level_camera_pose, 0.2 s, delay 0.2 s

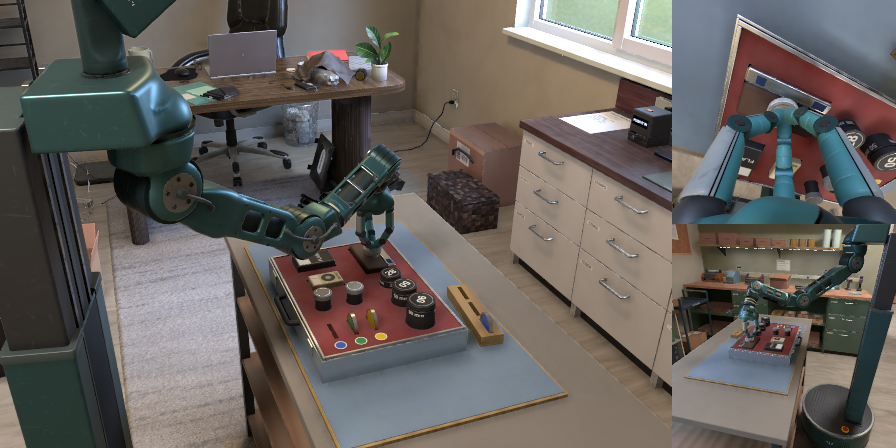R 78 776 1437, 2 100 2, 23 2 -97, 0, tips 0 -6 151, 5 3 152, -5 3 151. Base. Camera 885, -1 45 89, 100 1 0
R520694609502600502523502403000t500500500i500500500m500500500 B500500500

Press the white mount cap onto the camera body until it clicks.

R519699609500600500524500403040t500525482i467481470m531482471
